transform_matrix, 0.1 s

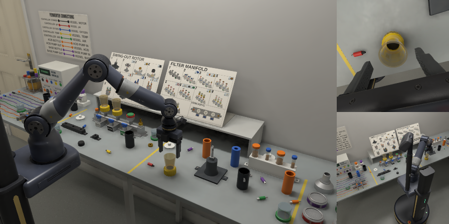R 357 -475 117, -1 0 -100, -1 -100 0, 82. Base. Camera -588 -1071 853, 76 48 -43, 53 -85 -1
matrix: 1.000 -0.014 -0.006 0.357 -0.014 -1.000 0.001 -0.475 -0.006 -0.001 -1.000 0.117; gripper: 0.082
base: 0.000 0.000 0.000

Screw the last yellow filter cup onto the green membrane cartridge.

matrix: 1.000 -0.014 -0.006 0.358 -0.014 -1.000 0.001 -0.475 -0.006 -0.001 -1.000 0.092
